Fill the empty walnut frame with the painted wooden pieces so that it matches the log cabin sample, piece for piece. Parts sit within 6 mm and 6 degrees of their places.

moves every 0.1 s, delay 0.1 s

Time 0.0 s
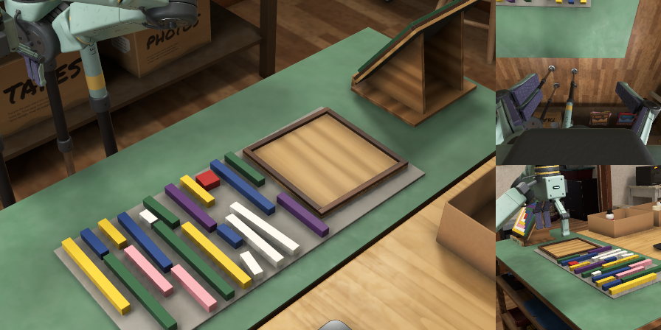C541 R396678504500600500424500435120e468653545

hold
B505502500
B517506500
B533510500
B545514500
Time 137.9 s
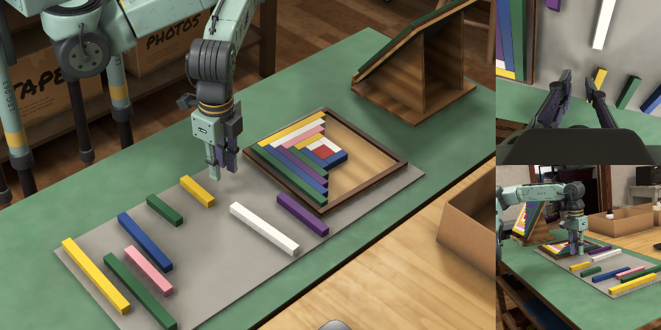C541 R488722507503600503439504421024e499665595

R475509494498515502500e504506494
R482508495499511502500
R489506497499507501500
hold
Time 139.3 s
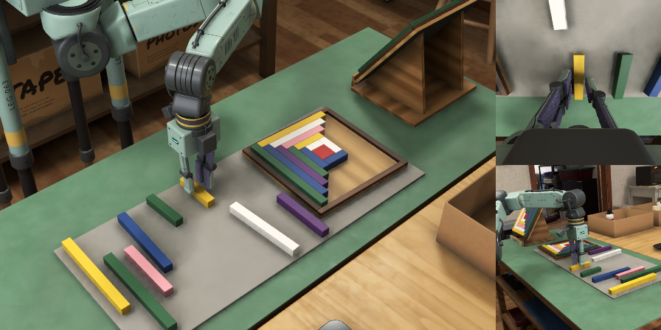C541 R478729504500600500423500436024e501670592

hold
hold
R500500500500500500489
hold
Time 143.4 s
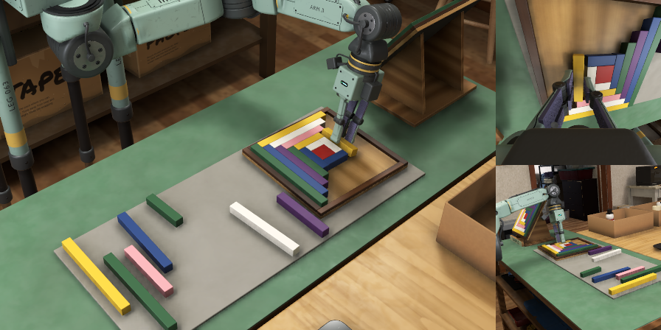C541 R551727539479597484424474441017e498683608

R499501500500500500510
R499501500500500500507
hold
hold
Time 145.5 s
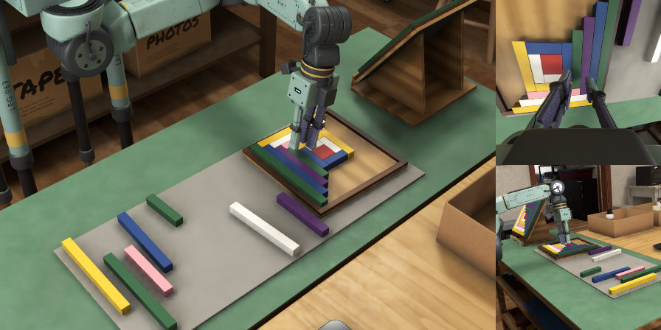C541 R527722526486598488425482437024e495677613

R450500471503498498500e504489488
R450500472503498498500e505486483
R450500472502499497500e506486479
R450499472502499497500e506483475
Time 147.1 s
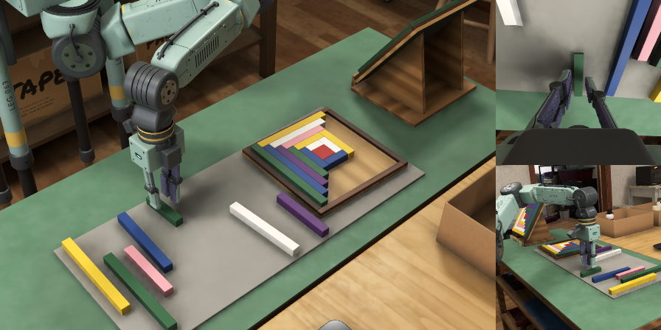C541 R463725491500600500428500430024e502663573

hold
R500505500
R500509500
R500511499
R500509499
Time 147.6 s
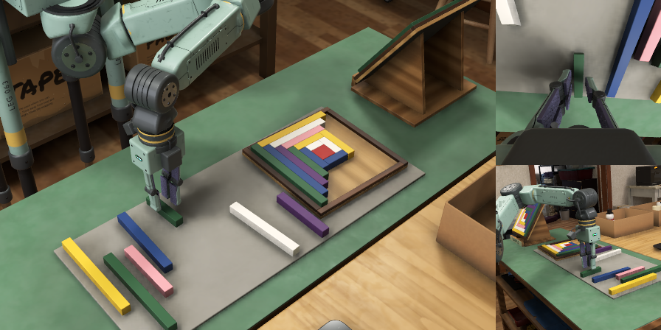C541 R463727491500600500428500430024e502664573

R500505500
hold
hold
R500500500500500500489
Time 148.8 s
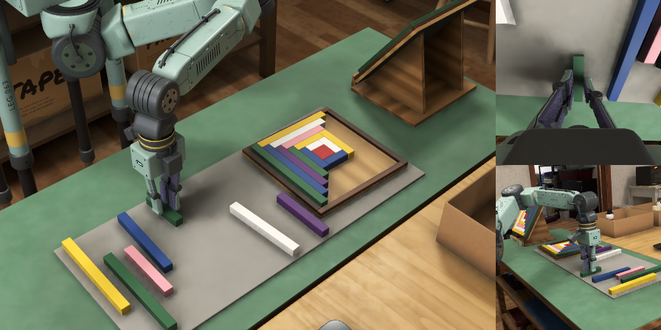C541 R463729491500600500428500430017e502665573

R510479503501496499500e495487507
R521485507502491499500
R532490510502485498500
R539495513503481498500e499501518
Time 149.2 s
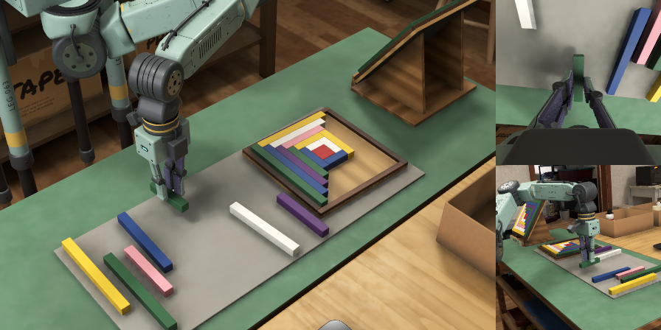C541 R467721492501600501433501426017e501661576

R543497514503480498500e502511516
R542499514503480498500e502511514
R542500514504480498500e499502512
R542500514504480498500e497496510
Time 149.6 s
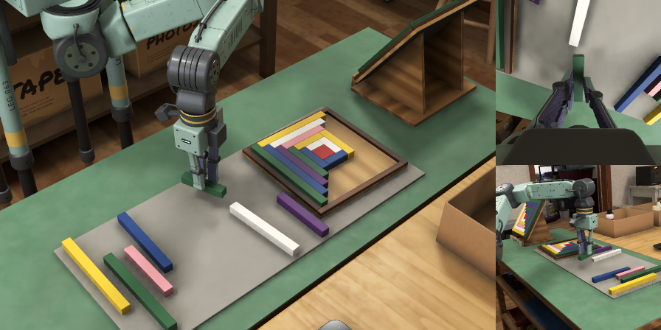C541 R486719498502600506459506409017e501663584

R541500513504481498500e497496508
R542501514504480498500e498498506
R542500514504480499500e498498505
R542500514503480499500e499498503
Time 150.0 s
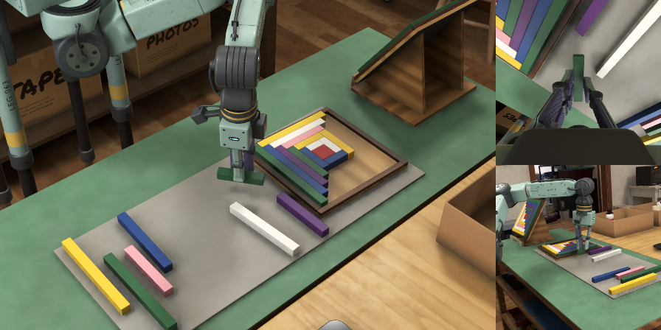C541 R501719503501599511482511402017e500663587

R542500513503481499500e499498501
R541500513504481499500e500499498
R541500513504481500500e501500495
R541500513503481500500
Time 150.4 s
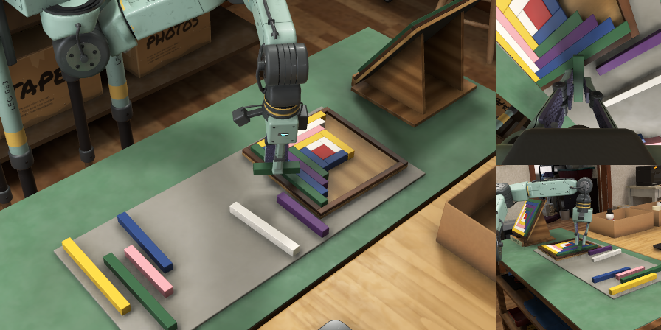C541 R519719509497599516511516402017e500662587

R541500514503481500500e502500491
R541501513504480500500e501497487
R541501513504480500500e503501483
R538502512503482501500e504505483
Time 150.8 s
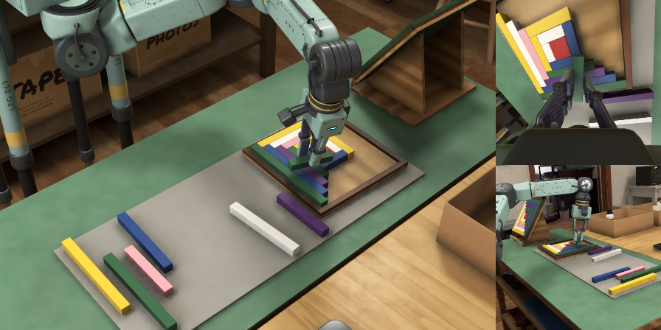C541 R536719515491598520537522410017e501662583

R533504510502485501500
R526504507502488500500
R518504505502492500500
R510502503501495500500
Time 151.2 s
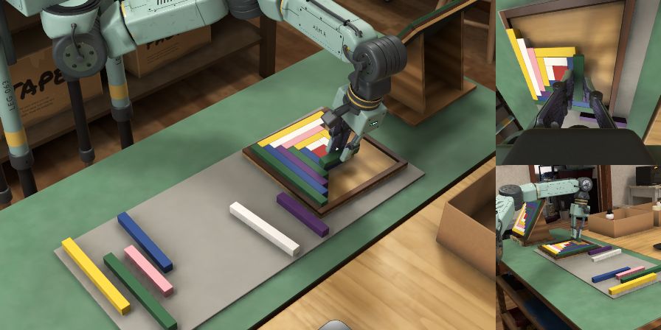C541 R550720519484597520556526421017e502665576

hold
hold
hold
hold
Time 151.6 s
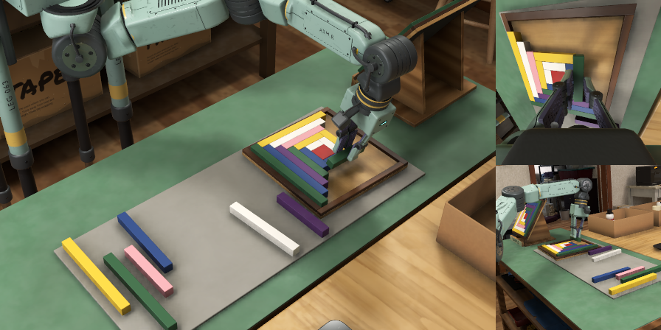C541 R552721520483596520560526424017e503666575

hold
R500507500
R500513500
R501515500
R500512500
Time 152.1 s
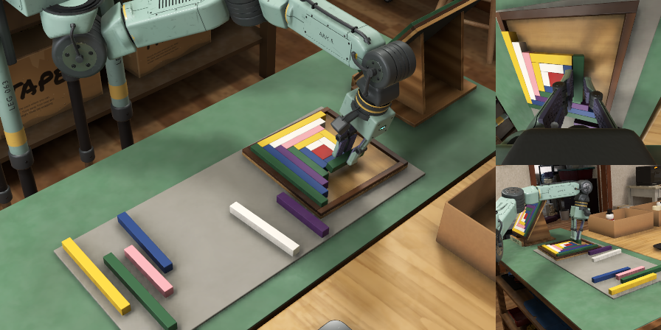C541 R553725520484596521560526424017e503668575

R498508498
R497505498
R498502498
R499500499500500500510
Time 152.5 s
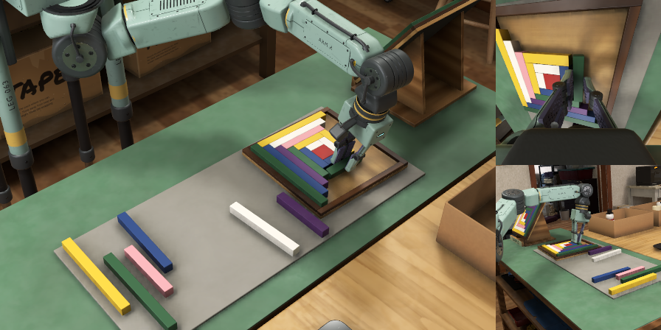C541 R552727519484597520560526424017e503669576

R500500499500500500507
R500500500
hold
R499500501
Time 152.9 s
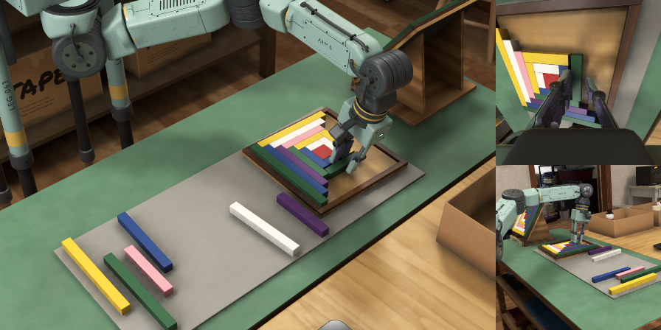C541 R552728519484597521560526424024e503670575

R497500504
R495500507e498495509
R496500506
hold
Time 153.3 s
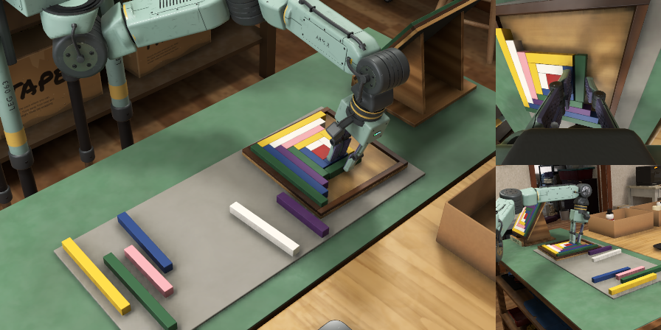C541 R550727521484597520560526424024e503668578

R500500499
R502498497
R504492495
R503486493500501500500
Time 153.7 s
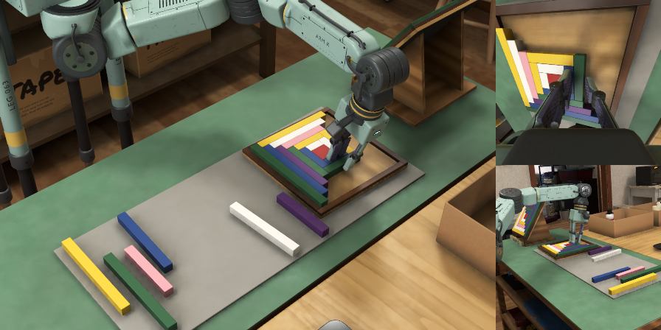C541 R551727520484597520560526424024e503668578

R494486488499505499500
R482491482499510499500
R471495474498515498500e497491501
R465497469497519498500e497490499
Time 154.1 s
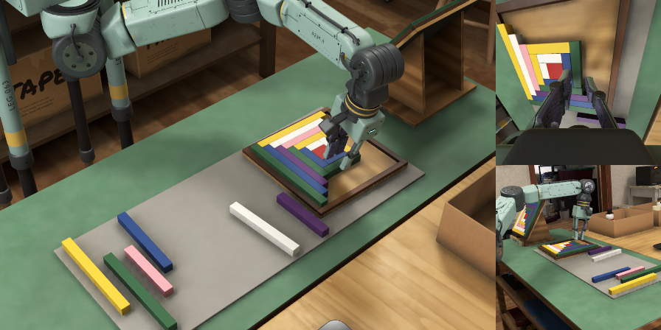C541 R547722515487597521552525418024e503666576

R462498467497520499500e498493496
R461500466497520500500e499496493
R461500465497520500500e499497490
R462500467496520500500e499497489
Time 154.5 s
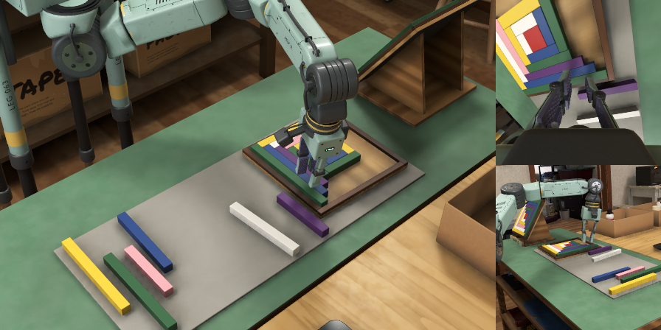C541 R531722501495598519528520406024e502663574

R461500466496521500500
R460500465496520500500
R461500466496520500500
R460500466496520501500e499500479
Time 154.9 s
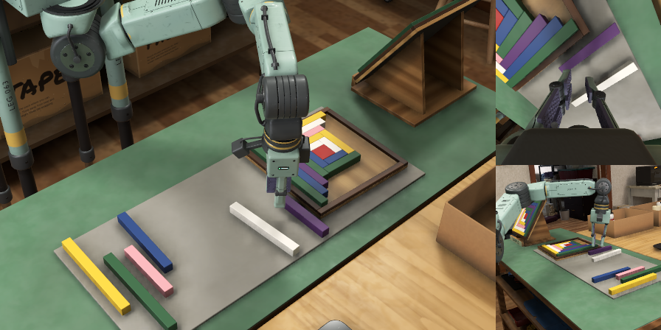C541 R515722487500599515499515401024e501663568

R462500467497520501500
R461500466497520501500
R461500466496520501500e498504474
R462500467496520502500e496502472
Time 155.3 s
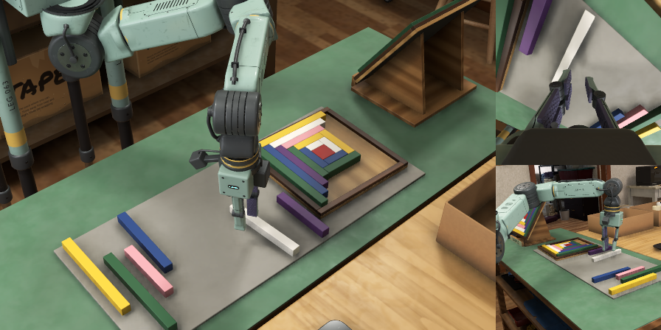C541 R496722471503600509467510406024e501664556

R461500466496520502500e495503471
R460501465497520502500e494506469
R461502466497520502500e493507468
R461504466497520502500e492508468
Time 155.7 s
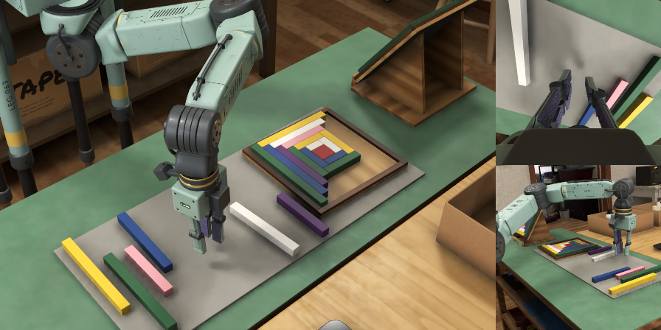C541 R482722459503600505445505417024e499665546

R465507470497518502500e492508472
R471509475498515502500e492508476
R479508482498511502500
R487505488498507501500
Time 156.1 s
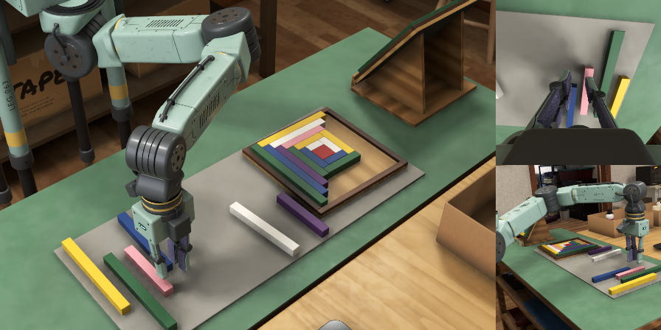C541 R469725447501600501426501433024e495668534

R494502495
hold
hold
hold
hold
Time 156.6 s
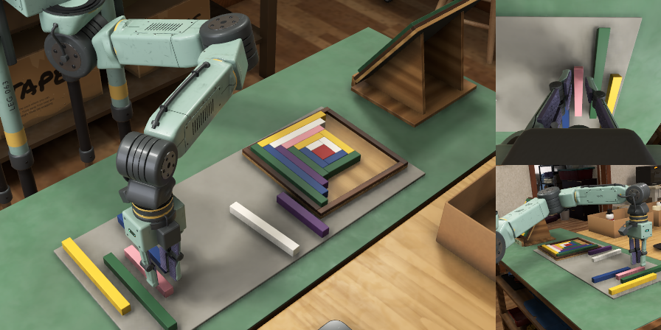C541 R466726445500600500423500436024e494669531

R500504500
R500509500
R500511500
R500509500
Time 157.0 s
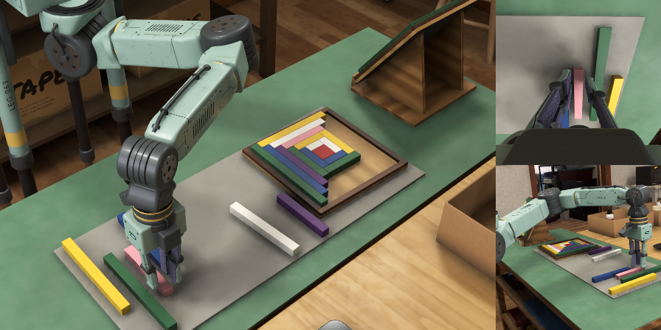C541 R466728445500600500423500436024e495670531

R500506500
hold
hold
R500500500500500500489
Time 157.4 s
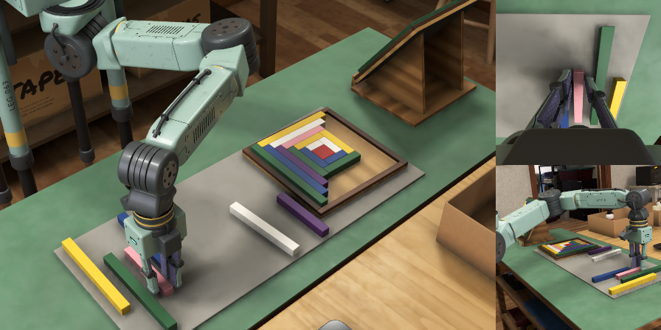C541 R466730445500600500423500436024e495672531

hold
hold
hold
hold
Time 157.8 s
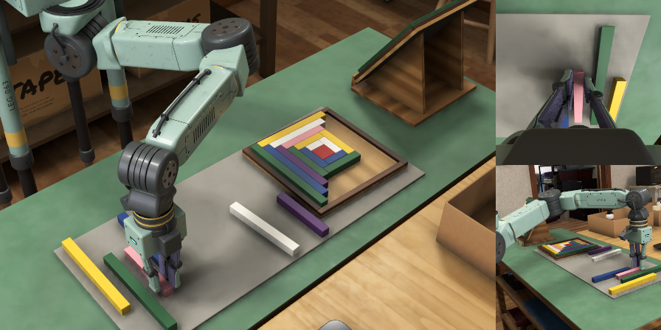C541 R466730445500600500423500436017e495672531

R500500500501500500494
R500498500
R500488500
R501478501e498488503
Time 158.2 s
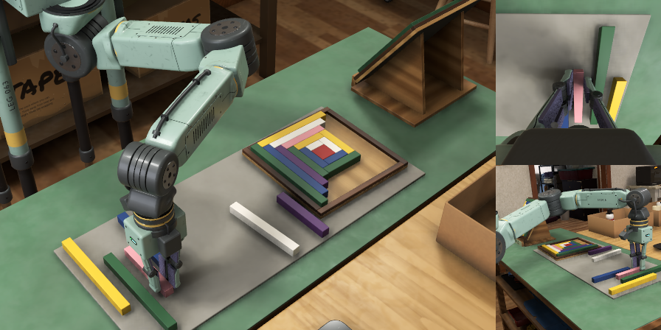C541 R466729445500600501424501436017e495672531

R506476506499500501500e501487509
R514482513
R526488524499500502500
R535493532498501502500e516502542
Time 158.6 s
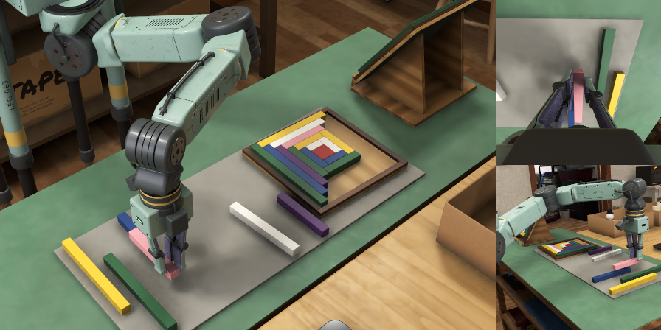C541 R472720451499600499423499436017e497668538

R541496537498501503500e516504548
R541498538499501503500e513505546
R540499537499500503500e510506544
R540500537499500502500e508508544
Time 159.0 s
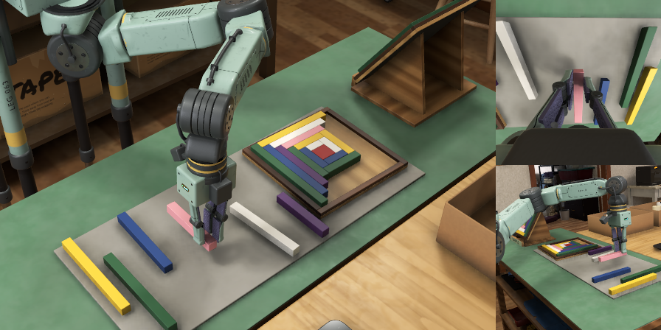C541 R487719464495600496423494437017e502669553

R541500538498500502500e506509543
R540500537498500502500e503507540
R542500538499500503500e501507538
R540500537499501503500e500510534
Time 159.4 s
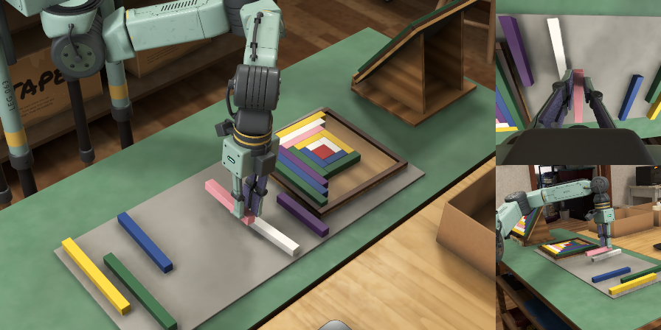C541 R503719479492599493423489437017e504672571

R540500537498501502500e499509532
R540501537498500502500e498509529
R540500536499500502500e497506524
R542500537499500502500e496506523
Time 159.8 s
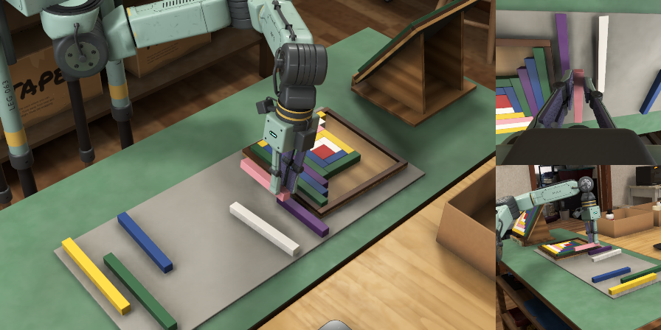C541 R520719495488599490423485438017e504676585

R541500537498501502500e496506521
R541500538498500502500e497506517
R540500537499500502500e497504513
R540500536499501502500e498504508
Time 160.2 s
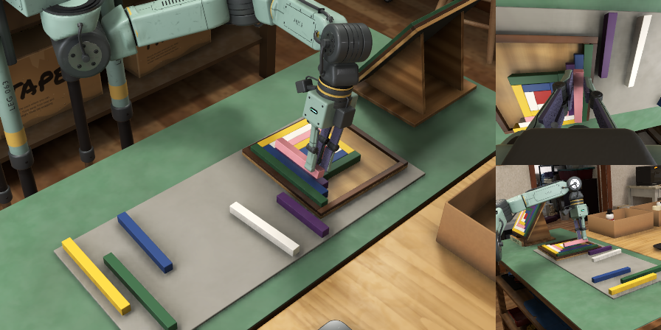C541 R537719510484598488423480439017e503679593

R540501537498501502500e500503504
R539502536498500502500e499502503
R535503533499500502500e499501500
R530504527499500501500e501501496
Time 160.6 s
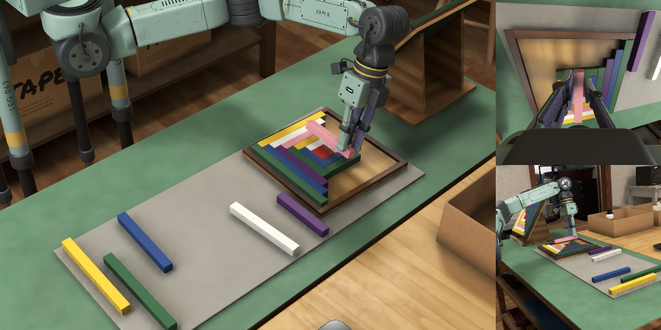C541 R556720527480597485424475440017e502681595

R521504518
R513503511500500500500
R507501505
hold
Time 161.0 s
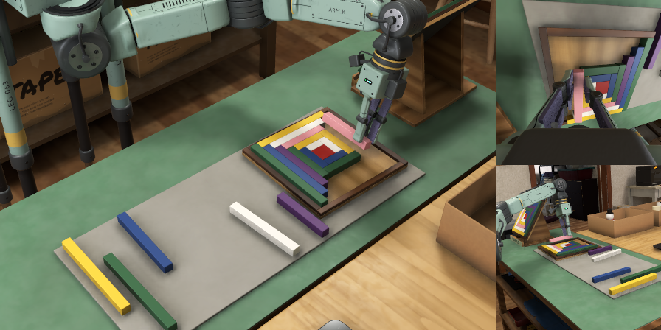C541 R562721533479596484424474440017e503681594

R500500500
hold
hold
hold
R500506500
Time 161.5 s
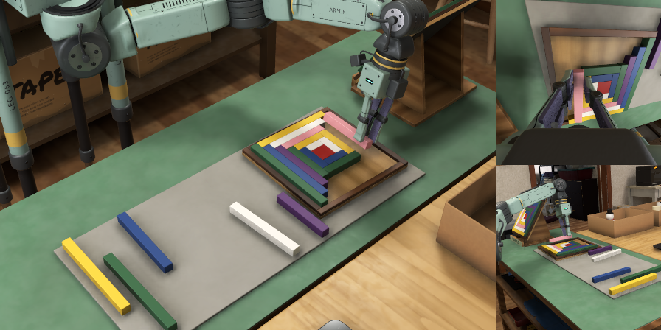C541 R562721533479597484424474440017e503681594

R500512500
R500514500
R499512500
R499508502
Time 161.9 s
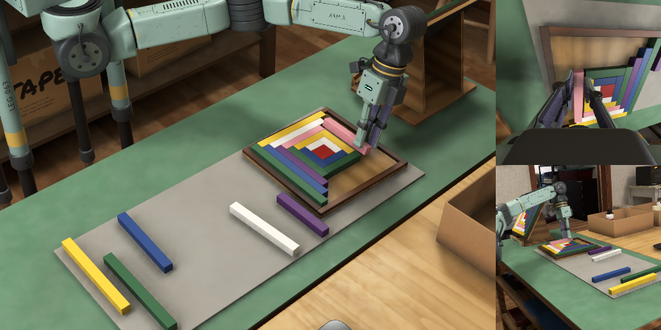C541 R562726533479597484424474440017e503683594

R498505503
hold
R499501501500500500510
R500500500500500500507
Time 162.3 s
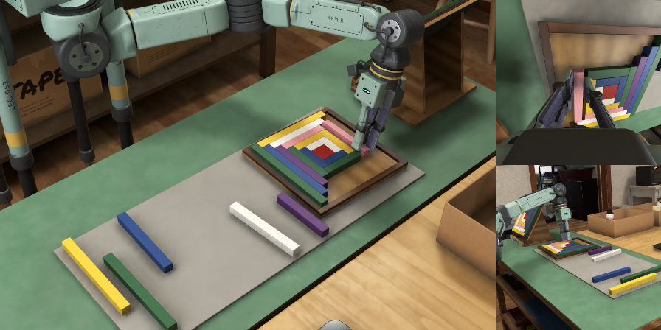C541 R562727533480597484424474440017e503685596

hold
hold
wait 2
R498500503
R487500517e492499524
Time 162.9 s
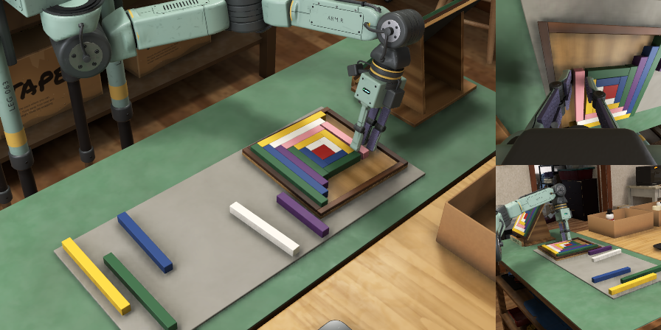C541 R562727533480597484424474440024e503685596

R476500529e485500540
R477500522
R484501505
R493500496
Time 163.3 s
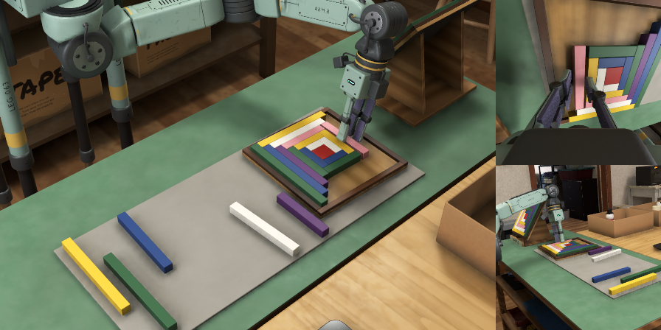C541 R555728542480597484424475440024e498685608

R497500498
R501500501
R503498502
R505492504
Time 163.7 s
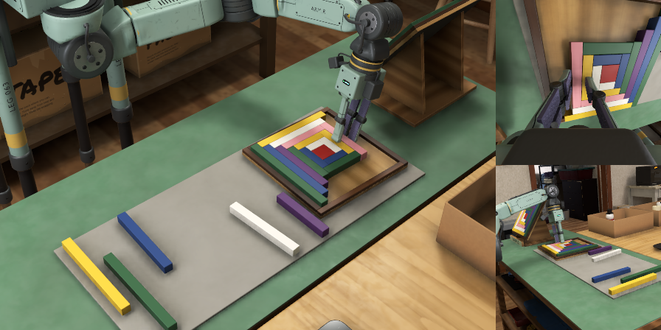C541 R553727541480597484424474440024e498686608

R504485503
R497486494501500499500
R487491482502500497500
R478496470503499496500e502493496
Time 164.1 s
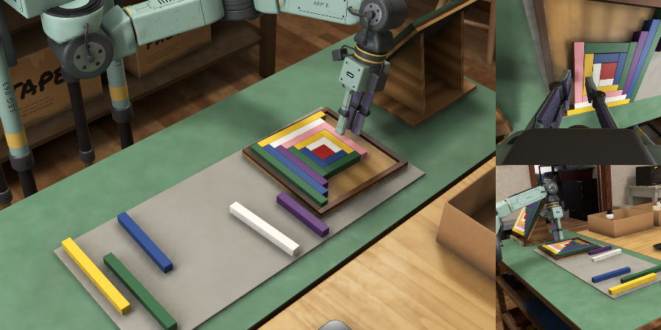C541 R554723541480597484424475440024e498683607

R473497464504499495500e502491494
R470498460504499495500e504491489
R470500460504499495500e504492487
R470500461504499496500e506492482
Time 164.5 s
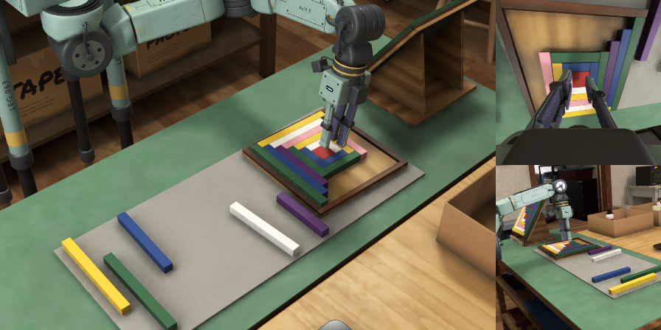C541 R543722527487599489423483438024e499680605

R470500460504500496500e506491479
R471502461504500495500e506491477
R471504462504499495500e506492475
R473506465503499496500e506495474
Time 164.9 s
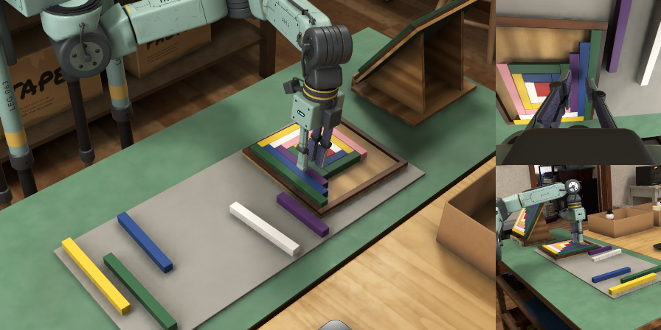C541 R531722511494600496423493437024e501677596

R478508470502499497500e505497477
R485508479502500498500
R490506487501500498500
R496503494
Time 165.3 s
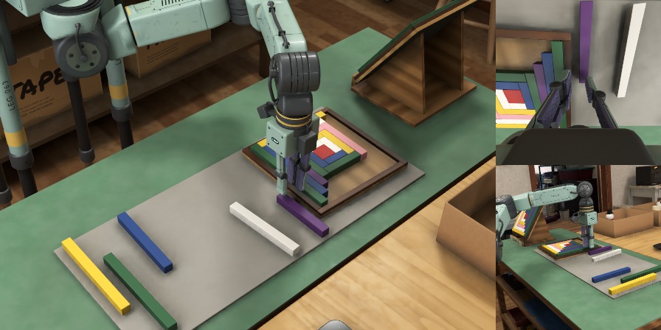C541 R522725498499600500423499436024e503675586

hold
R500500500
hold
hold
hold
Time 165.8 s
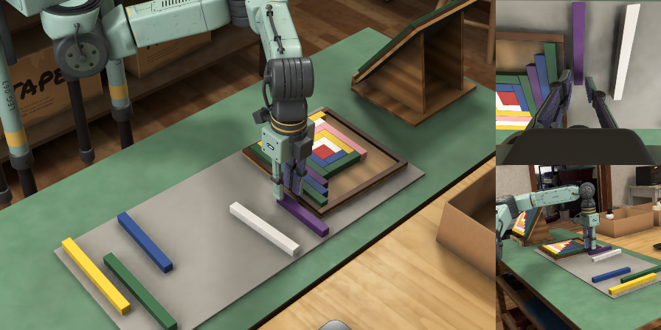C541 R520726497500600500423500436024e504675585

R500504500
R499508500
R499510500
R500509500
R500506500
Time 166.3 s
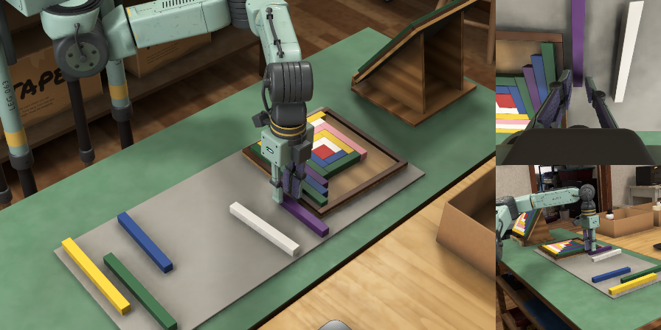C541 R520728497500600500423500436024e504676586

hold
hold
R500500500500500500489
hold
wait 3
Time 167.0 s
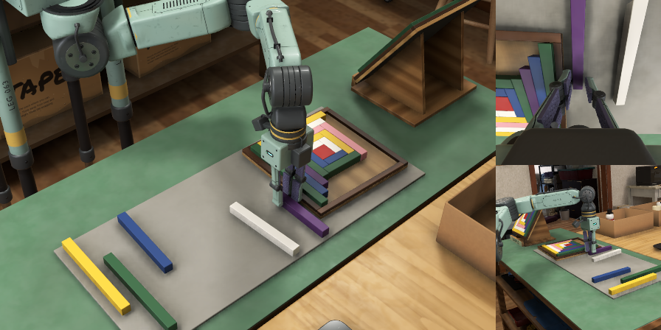C541 R520730497500600500423500436024e504677586

hold
hold
hold
R500498500
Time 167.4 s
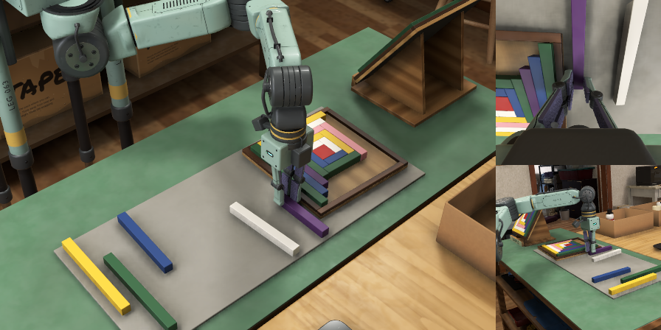C541 R520730497500600500423500436017e504677586

R500489500500500500494
R500478501e498487498
R502476501501497500500e497485498
R504481502501493499500e498488497
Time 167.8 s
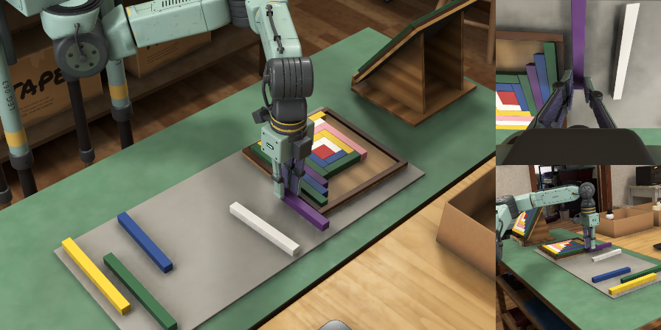C541 R520724497500600500424500435017e504675585

R507489503502488499500e498491498
R510492504502484498500e498490498
R511496505502482498500e498491498
R512498505502481498500
